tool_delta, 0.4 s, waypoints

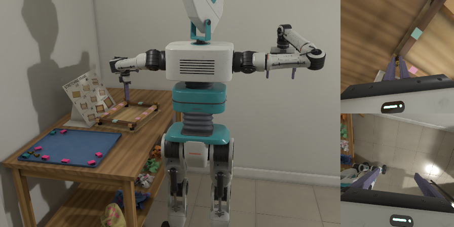R 612 546 1872, 0 100 0, 98 0 -20, 128. L -324 785 2250, 0 100 1, 31 1 -95, 13. Base. Camera 1623, -1 38 93, 100 3 0

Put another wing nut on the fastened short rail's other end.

R500500500 L499501501500500541487 B500500500
